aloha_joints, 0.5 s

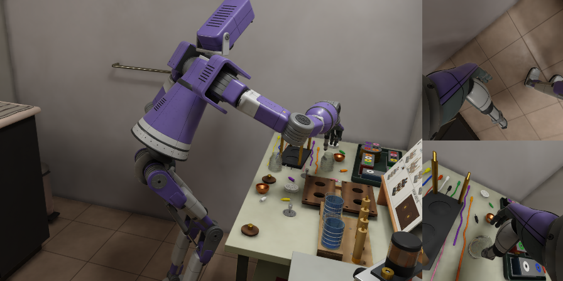R joints 83 50 -57 91 64 -58 8, 600 -217 878, 0 0 -100, 89 46 0, 65, tips 15 7 124, 24 87 125, 6 88 125, -10 40 66. L joints -4 24 13 63 43 -59 19, 17 366 485, -53 -61 -59, -30 -52 80, 96, tips 15 12 123, 21 -106 124, 4 -106 125, -13 -107 122. Torso joints 407. Base. Camera -553 -1482 1512, 38 85 -37, 92 -39 5
[-0.078, 0.412, 0.234, 1.102, 0.757, -1.029, 0.338, 1.00, 0.015, 0.012, 0.123, 0.021, -0.106, 0.124, 0.004, -0.106, 0.125, -0.013, -0.107, 0.122, 1.456, 0.874, -0.993, 1.593, 1.119, -1.019, 0.133, 0.68, 0.015, 0.007, 0.124, 0.024, 0.087, 0.125, 0.006, 0.088, 0.125, -0.010, 0.040, 0.066, 0.407, 0.000, 0.000, 0.000]

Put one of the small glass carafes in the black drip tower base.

[-0.076, 0.412, 0.234, 1.098, 0.757, -1.028, 0.336, 1.00, 0.015, 0.012, 0.123, 0.021, -0.106, 0.124, 0.004, -0.106, 0.125, -0.013, -0.107, 0.122, 1.452, 0.896, -1.015, 1.585, 1.137, -0.985, 0.117, 0.68, 0.015, 0.007, 0.124, 0.024, 0.086, 0.125, 0.006, 0.088, 0.125, -0.010, 0.040, 0.066, 0.407, 0.000, 0.000, -0.001]
